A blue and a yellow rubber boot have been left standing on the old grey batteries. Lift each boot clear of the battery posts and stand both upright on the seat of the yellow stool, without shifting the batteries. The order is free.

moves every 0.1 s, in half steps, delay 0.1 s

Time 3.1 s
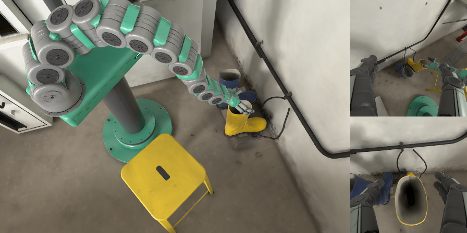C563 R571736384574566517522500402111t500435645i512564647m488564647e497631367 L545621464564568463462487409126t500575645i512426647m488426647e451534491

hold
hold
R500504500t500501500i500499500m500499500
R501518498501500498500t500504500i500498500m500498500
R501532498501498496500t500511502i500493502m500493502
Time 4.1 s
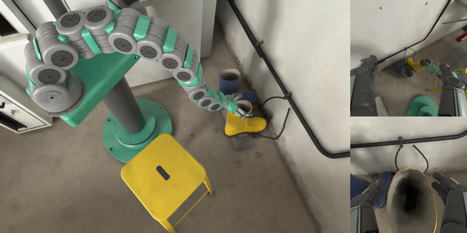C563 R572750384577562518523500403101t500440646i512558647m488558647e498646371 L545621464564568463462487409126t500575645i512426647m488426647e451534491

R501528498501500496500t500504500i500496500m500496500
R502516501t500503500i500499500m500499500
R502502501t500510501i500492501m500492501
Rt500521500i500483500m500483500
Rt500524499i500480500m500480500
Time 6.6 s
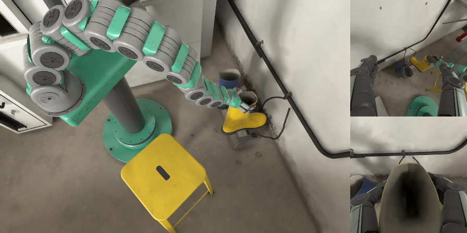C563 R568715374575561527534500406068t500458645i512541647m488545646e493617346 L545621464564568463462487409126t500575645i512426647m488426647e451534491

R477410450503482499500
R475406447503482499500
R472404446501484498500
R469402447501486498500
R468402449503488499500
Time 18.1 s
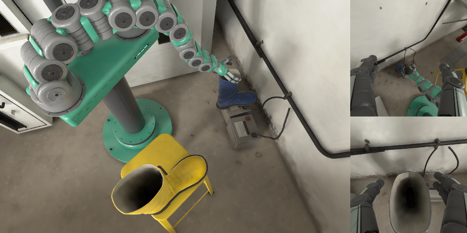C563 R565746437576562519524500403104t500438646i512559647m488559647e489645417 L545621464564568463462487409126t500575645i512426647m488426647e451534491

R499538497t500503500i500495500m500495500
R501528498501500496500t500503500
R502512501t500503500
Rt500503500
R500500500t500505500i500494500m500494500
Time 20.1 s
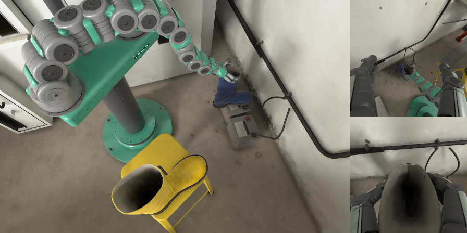C563 R565742437577560519524500403067t500457645i512540647m488544646e490639415 L545621464564568463462487409126t500575645i512426647m488426647e451534491

R501436503
R498456499
R500474500
R502490501
hold
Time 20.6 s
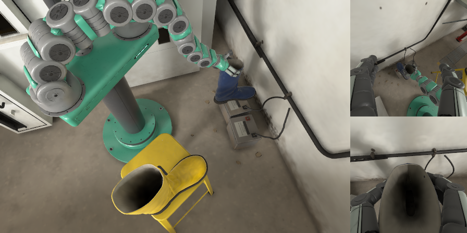C563 R565731437577560519524500403067t500457645i512540647m488544646e490630414 L545621464564568463462487409126t500575645i512426647m488426647e451534491

hold
R491482489500496500500
R483466475500492500500
R479456463499490502500
R473452459499488502500
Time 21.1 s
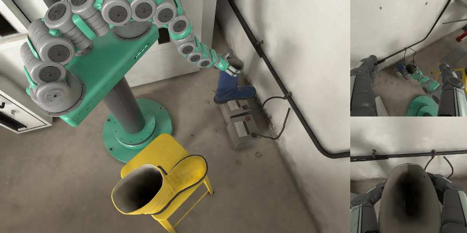C563 R563727433576561522527500404067t500457645i512540647m488544646e491623407 L545621464564568463462487409126t500575645i512426647m488426647e451534491

R476438452500486500500
R470434444501484498500
R472420438503482497500
R469420435503482499500
R470416433501482498500
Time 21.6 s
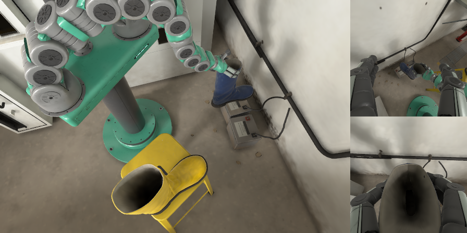C563 R555707417573560534542500409067t500457645i512540647m488544646e490604382 L545621464564568463462487409126t500575645i512426647m488426647e451534491

R466420432500482500500
R468416432502482501500
R465418434502484501500
R467416434500484500500
R465418434500484500500
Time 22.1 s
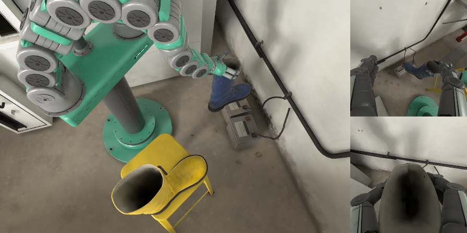C563 R546685400567560544555499416067t500457645i512540647m488544646e483584354 L545621464564567463462487409126t500575645i512426647m488426647e451534491

R463420433502486501500
R463418435502488501500
R461418434500488500500
R460418438501488498500e417468382
R461420439503490499500e422462406
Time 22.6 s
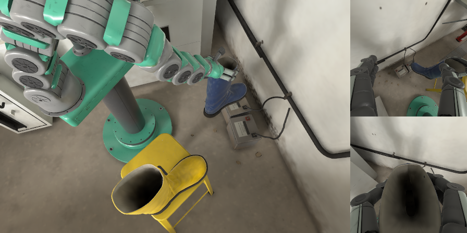C563 R535664382562560551564500423067t500457645i512540647m488544646e464570323 L545621464564567463462487409126t500575645i512426647m488426647e451534491

R461424439500492500500e438440452
R457424439500492500500e448416491
R451426439502492501500
R446426440502492501500
R446428440502494501500
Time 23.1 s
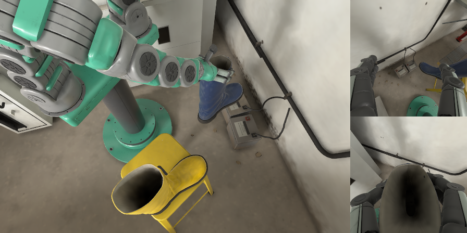C563 R524643366558560555569499427067t500457645i512540647m488544646e449549320 L545621464564568463462487409126t500575645i512426647m488426647e451534491

R444428439502496501500e442436514
R441432438502496501500e440444509
R437434437e439452507
R435438436e439456505
R433444435e441464499
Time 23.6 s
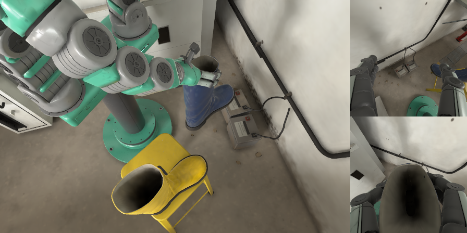C563 R508625349557560556570499429067t500457645i512540647m488544646e432533324 L545621464564568463462487409126t500575645i512426647m488426647e451534491

R430448432e442468496
R428454432502500501500e444472490
R425460433e448478487
R422464432502502501500e447480482
R420470429e448484478
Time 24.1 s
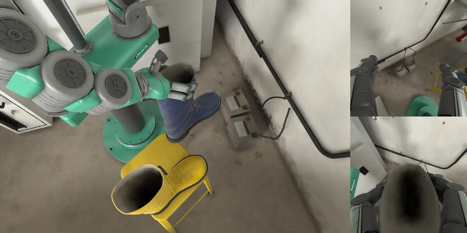C563 R488614331557560555570500428067t500457645i512540647m488543646e416526322 L545621464564568463462487409126t500575645i512426647m488426647e451534491

R420478429503502499500e453488471
R420484429500504500500e452492467
R418494430500504500500e452496461
R420508431502504501500e457504452
R430526443e465514446
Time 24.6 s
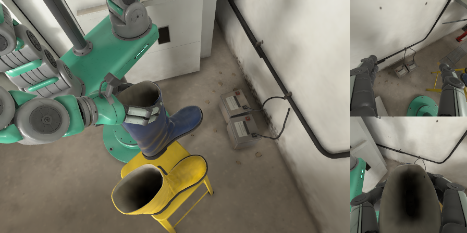C563 R468611314559560553567499426067t500457645i512540647m488544646e403524313 L545621464564567463462487409126t500575645i512426647m488426647e451534491

R449542458503502499500e474524445
R467552472e482530447
R479552482e489530452
R480542483500500500500e490524461
R476530477e486518466
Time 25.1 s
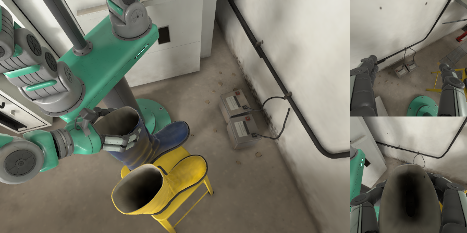C563 R457624305560560553567500425067t500457645i512539647m488543646e398531300 L545621464564568463462487409126t500575645i512426647m488426647e451534491

R471520473e485514470
R471512473e485510474
R473510478e484510478
R479512482e486510478
R482510484e490510480
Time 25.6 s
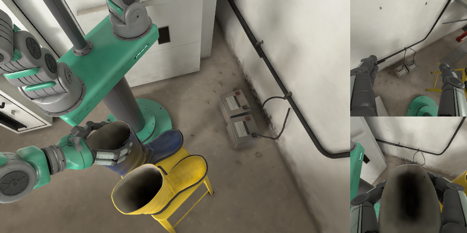C563 R450630298560560553566500425067t500457645i512539647m488543646e394535293 L545621464564568463462487409126t500575645i512426647m488426647e451534491

R487508487e493508483
R492506493e495506490
Re499502497
hold
hold
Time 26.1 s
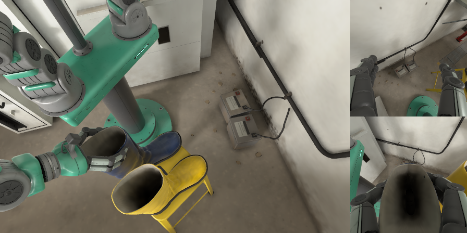C563 R448631297560560553566500425067t500457645i512540647m488544646e393536291 L545621464564568463462487409126t500575645i512426647m488426647e451534491

R500504500t500520498i500483497m500480498
R500502500t500503500i500497500m500497500
Rt500499500i500501500m500501500
R500500500t500499500i500501500m500501500
Rt500499500i500502500m500501500
R498496499i500502500m500502500
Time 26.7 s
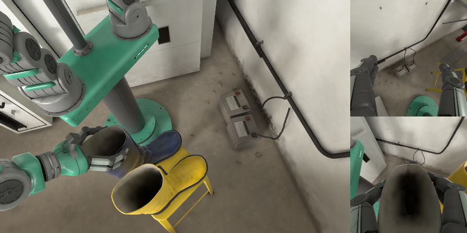C563 R448631297560560553566500425075t500453645i512543647m488547647e394535291 L545621464564568463462487409126t500575645i512426647m488426647e451534491

R497488497t500495500i500509500m500507500
R497478497t500489500i500516499m500513500
R495464496t500483500i500519499m500516500e496480518
R493452496t500483499i500515499m500514500e492474523
R489440490i500508500m500506500e490470524
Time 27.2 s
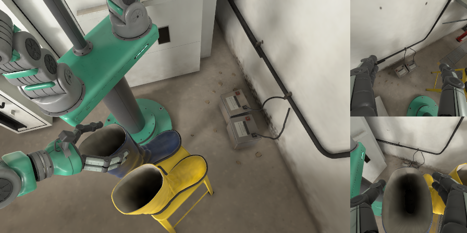C563 R446622296560560553566500425114t500434645i512564646m488565647e393531295 L545621464564568463462487409126t500575645i512426647m488426647e451534491

R483432482t500502500i500498500m500496500e488466523
R471430473t500501501i500501500m500500499e480468515
R460434463t500495501i500507500m500507500e472472501
R456442462t500491501i500511500m500512500e469480492
R458454461t500493500e469486485
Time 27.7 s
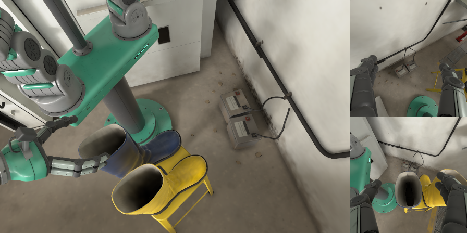C563 R437604287560560553566500425126t500427646i512572646m488573647e387523299 L545621464564568463462487409126t500575645i512426647m488426647e451534491

R465466467e472492482
R471474473
R483486488
R495496496
hold
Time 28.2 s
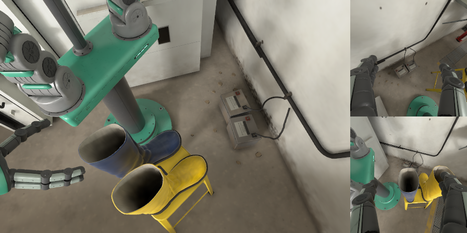C563 R432599283560560553566500425126t500425645i512574646m488574647e383521296 L545621464564568463462487409126t500575645i512426647m488426647e451534491

R501500498
hold
hold
hold
hold
hold
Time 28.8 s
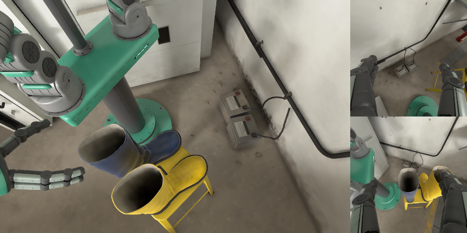C563 R432599283560560553566500425126t500425645i512574646m488574647e383521296 L545621464564568463462487409126t500575645i512426647m488426647e451534491

hold
hold
hold
hold
hold
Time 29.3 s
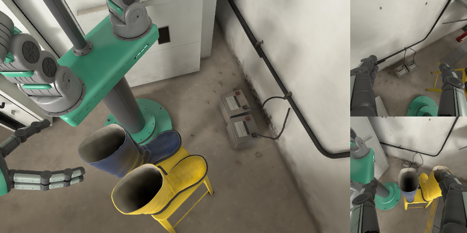C563 R432599283560560553566500425126t500425645i512574646m488574647e383521296 L545621464564568463462487409126t500575645i512426647m488426647e451534491

done
